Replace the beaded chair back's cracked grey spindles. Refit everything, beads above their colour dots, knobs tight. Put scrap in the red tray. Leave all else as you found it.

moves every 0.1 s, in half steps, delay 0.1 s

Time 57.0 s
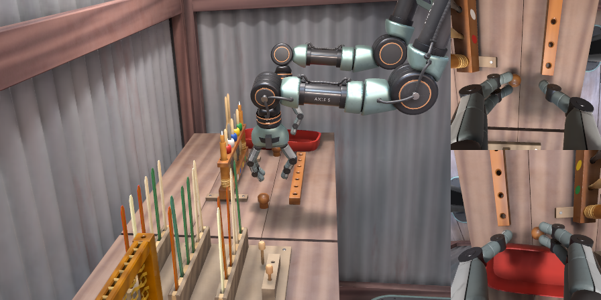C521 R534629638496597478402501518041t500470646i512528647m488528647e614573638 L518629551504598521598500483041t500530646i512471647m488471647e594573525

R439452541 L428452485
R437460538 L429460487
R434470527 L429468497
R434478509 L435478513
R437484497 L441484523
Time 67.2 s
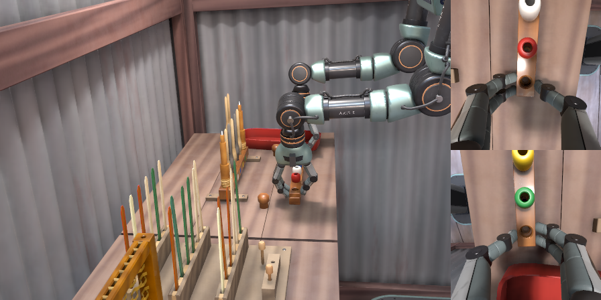C521 R549645628496598478401500517023t500480646i512521647m488520647e629577629 L536645556504597522598500482023t500520645i512480647m488480646e611577527

Rt500499500i500501500m500501500 Lt500501500i500499500m500499500
Rt500498500i500503500m500502500 L502498499500498500500t500502500i500498500m500498500
R502494500t500497500i500504500m500503500 L500492498t500503500i500497500m500497500
R502484500t500495500i500504500m500504500 L500484498t500505500i500495500m500495500
R503466503t500493500i500505500m500506500 L501464496t500507500i500494500m500494500
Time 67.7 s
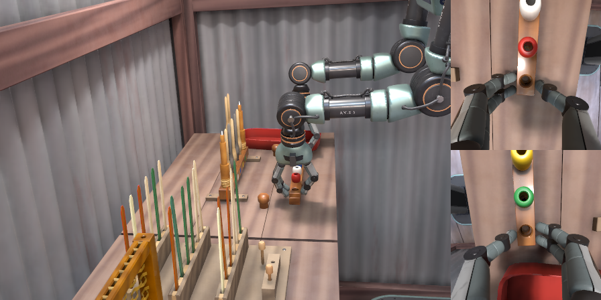C521 R549644629496598479402500517031t500476646i512525647m488524647e630577629 L536644555504598522598500482031t500524646i512476647m488476646e612577527

R505448505 L502448492
R504438511 L501438488
R503436513 L499438485
R503450513 L498450489
R504466509 L500466492
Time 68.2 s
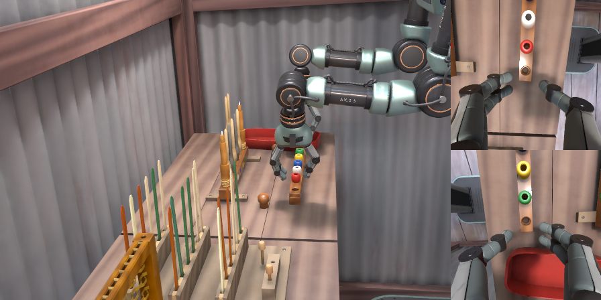C521 R550630631496598478402499517041t500470646i512528647m488529647e631577630 L536629552503597522598501482041t500530646i512472647m488472646e612577526

R503484505 L501482496
R502494500 L500494498
hold
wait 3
R500500500
L500500500
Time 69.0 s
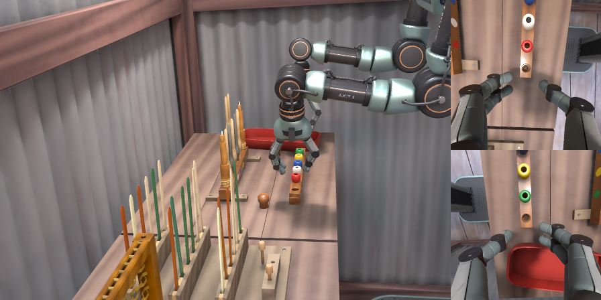C521 R550628632496598478402500517041t500470646i512528647m488529647e631577631 L536627552504597522598500482041t500530646i512472647m488472646e612577525

R500498500
hold
hold
hold
B500501503
B500503513
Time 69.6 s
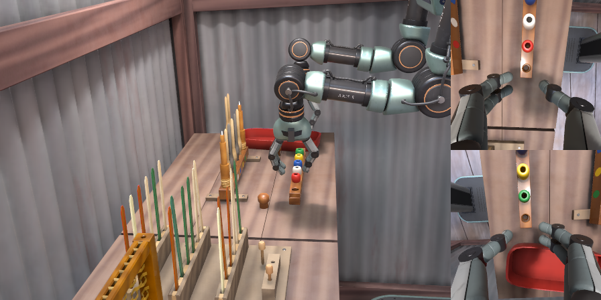C521 R550628632496598478402500517041t500470646i512528647m488529647e630577631 L535628552504597522598500482041t500530646i512472647m488472646e611577525

B500506527
B500509541
B499511553
B499513562
R503498497 B499515568
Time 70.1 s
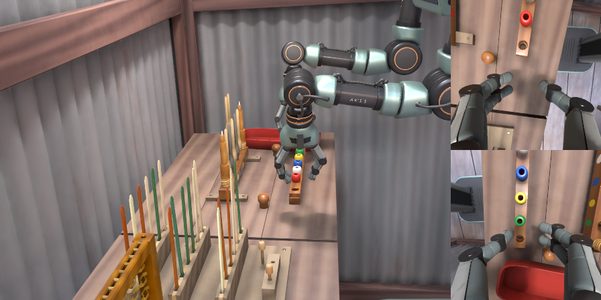C521 R542628613499598478400500503041t500470646i512528647m488529647e621577622 L539628532501598522600500497041t500530646i512472647m488472646e619577515

B499515572
B498515575
B499515570
B499514565
B499512555
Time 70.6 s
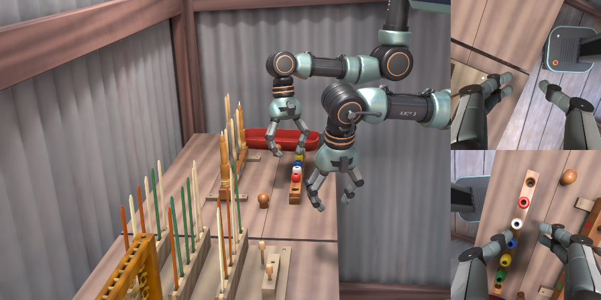C521 R535628575505598479403500476041t500470646i512528647m488529647e608577605 L554628496495597522597500523041t500530646i512472647m488472646e635577501

B499510547
B500507535
B500504520
R499500504500500500500
hold
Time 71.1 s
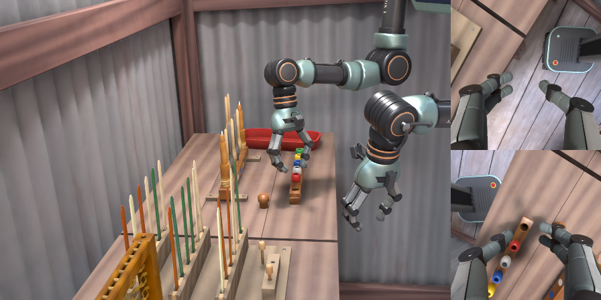C521 R535628556508598480407500464041t500470646i512528647m488529647e605577596 L565628479492597521593500536041t500530646i512472647m488472646e643577497

hold
hold
hold
hold
R500500502498502501500t500506500i500495500m500495500
